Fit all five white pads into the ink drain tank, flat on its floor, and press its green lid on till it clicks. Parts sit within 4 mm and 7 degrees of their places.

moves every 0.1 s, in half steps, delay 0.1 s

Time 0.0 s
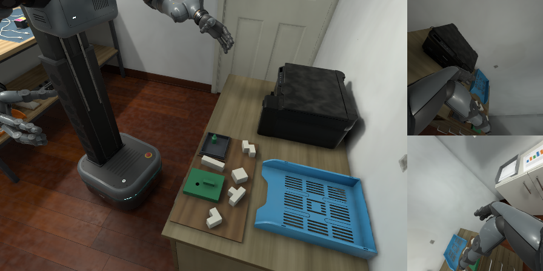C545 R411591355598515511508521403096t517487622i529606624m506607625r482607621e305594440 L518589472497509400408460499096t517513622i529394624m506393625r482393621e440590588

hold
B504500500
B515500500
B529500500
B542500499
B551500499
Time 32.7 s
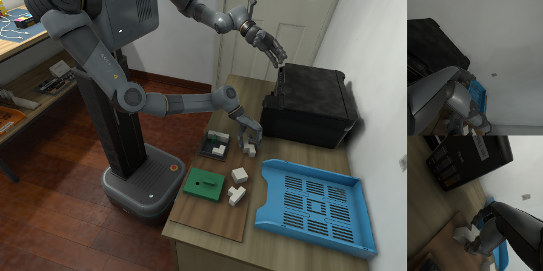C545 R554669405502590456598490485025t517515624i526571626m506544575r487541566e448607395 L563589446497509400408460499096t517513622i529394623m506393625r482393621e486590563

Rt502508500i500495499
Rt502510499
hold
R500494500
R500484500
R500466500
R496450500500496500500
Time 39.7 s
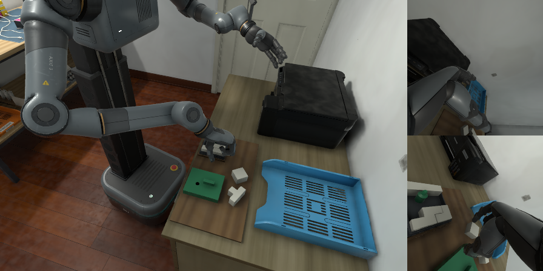C545 R525656378509597479599494516036t517510624i527583625m506544575r487541566e412594355 L563589446497509400408460499096t517513622i529394623m506393625r482393621e486590563

R523500439516578501500
R524500438516578497500e535530537
R525504434515578495500
R526508428515578493500
R524518436512568492500
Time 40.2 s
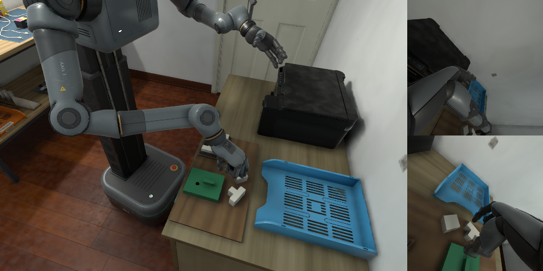C545 R531656361499600493583497445036t517510624i527583625m506544575r487541566e419604366 L563589446497509400408460499096t517513622i529394623m506393625r482393621e486590563

R517530455507550492500
R510532473504530494500
R505524487501512497500
R501514497
hold
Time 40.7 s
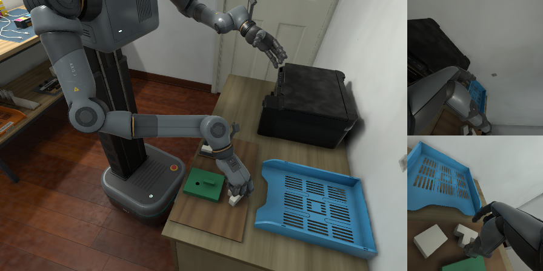C545 R534663352502600499561498420036t517510624i527583625m506544575r487541566e427607373 L563589446497509400408460499096t517513622i529394623m506393625r482393621e485590563

hold
hold
R500500500
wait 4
R499514498
R497530497
R497530497
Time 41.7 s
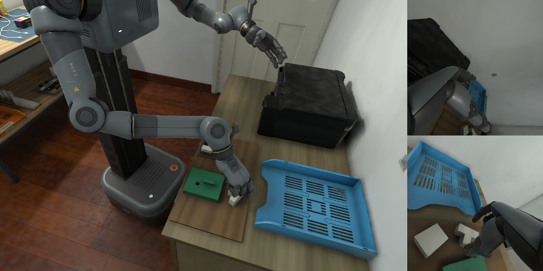C545 R534664352502600499561498421036t517510624i527583625m506544575r487541566e427607373 L563589446497509400408460499096t517513622i529394623m506393625r482393621e486590563

R499522498
hold
R500502500
hold
hold
Rt501507500i499494500
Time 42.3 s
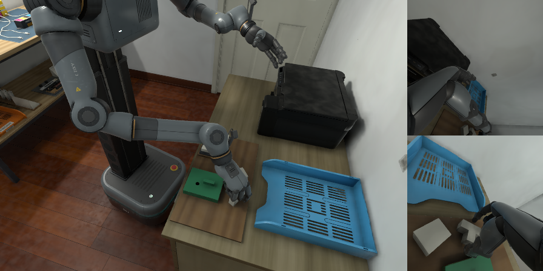C545 R534669351502600499561498421036t517510624i527583625m506544575r487541566e428608375 L563589446497509400408460499096t517513622i529394623m506393625r482393621e486590563

Ri500496501
Ri500496501
Ri499496501
Ri499494500
Ri499494500
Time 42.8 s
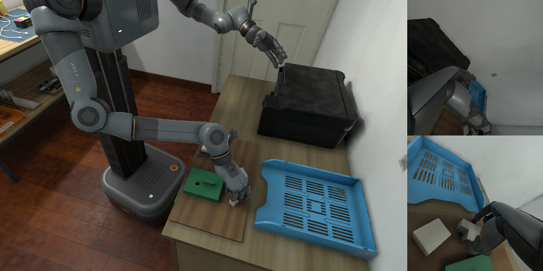C545 R533669351502600499561498421027t518517624i526577626m506544575r487541566e428608375 L563589446497509400408460499096t517513622i529394623m506393625r482393621e486590563

Ri499493499
Rt500501500i499493499
Rt500503500i499493499
Rt501505500
Rt501507500
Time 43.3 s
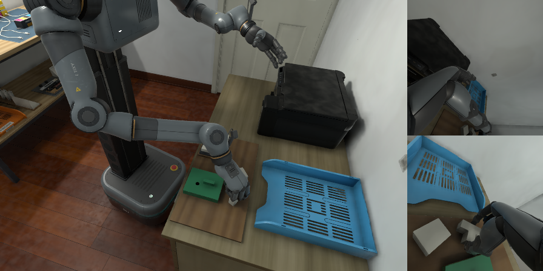C545 R533669351502600499561498421025t518515624i526571625m506544575r487541566e428608374 L563589446497509400408460499096t517513622i529394623m506393625r482393621e486590563

Rt501509499
Rt501510499
R500492500e501494493
R500482500e499494489
R500466500
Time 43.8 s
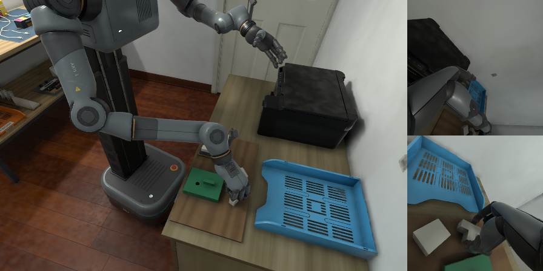C545 R534668351502600499561498421024t518518624i526572626m506544575r487541566e427607374 L563589446497509400408460499096t517513622i529394623m506393625r482393621e485590563

R498454505501498502500
R494442520501486502500
R489440538500468500500
R485456553500444500500
R483476559500424500500e450474455
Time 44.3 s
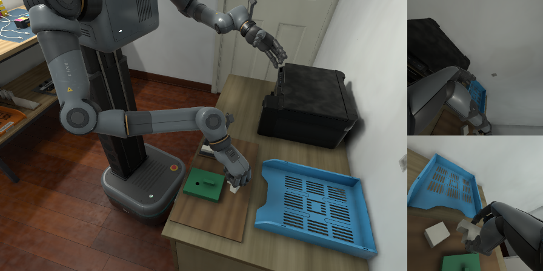C545 R532655357502600499574498432023t518518624i526572626m506544575r487541566e423606370 L563589446497509400408460500096t517513622i529394623m506393625r482393621e486590563

R484490556501416502500e458462447
R484498551501414502500e473454446
R486500546503414501500e486444445
R487500543502414499500
R489500543502414499500
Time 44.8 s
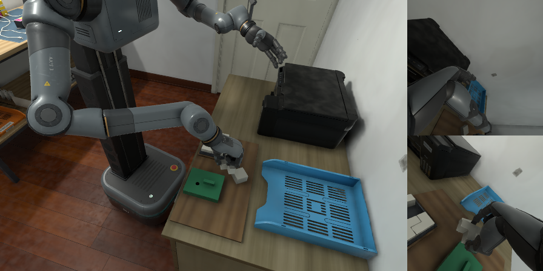C545 R527653371501600500600499505023t518518624i526572626m506544575r487541566e414596357 L563589446497509400408460500096t517513622i529394623m506393625r482393621e486590563

R488500541503414501500
R489498538503414501500
R491500537500414500500e552470489
R492498539500412500500
R491498542503412501500
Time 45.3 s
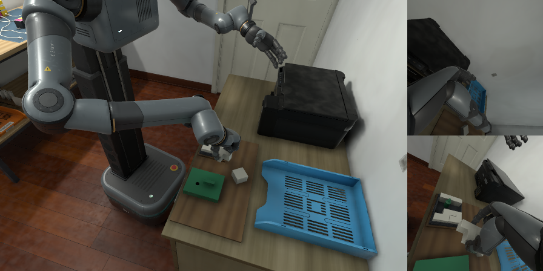C545 R524653383501600500565499576023t518518624i526572626m506544575r487541566e424582348 L563590446497509400408460499096t517513622i529394623m506393625r482393621e485590563

R491498542503414501500
R491500542501414502500
R491498542501414502500
R490498544501414502500
R489500547498414501500
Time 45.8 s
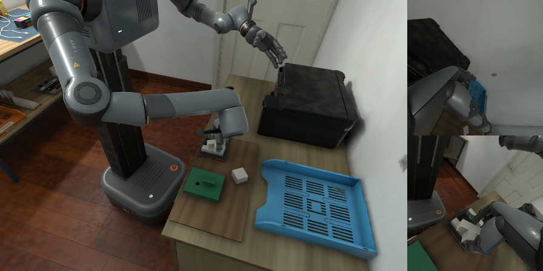C545 R521652394500600502490498599023t518518624i526572626m506544575r487541566e441581354 L563589446497509400408460499096t517513622i529394623m506393625r482393621e486590563

R489500547498412501500e574488545
R488504550498414501500e569488550
R486508555500416500500e559494552
R486520551500428500500
R490530540498444501500
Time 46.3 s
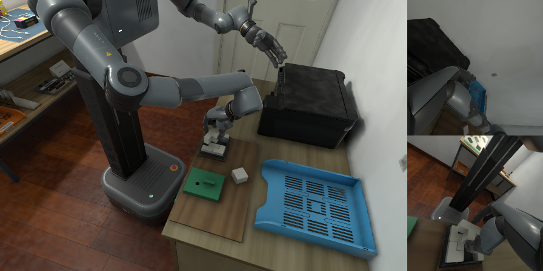C545 R517654408499600502421498562023t518518624i526572626m506544575r487541566e459580367 L563589446497509400408460499096t517513622i529394623m506393625r482393621e485590563

R493528523498470501500
R498520510500490500500
hold
R500504500
hold
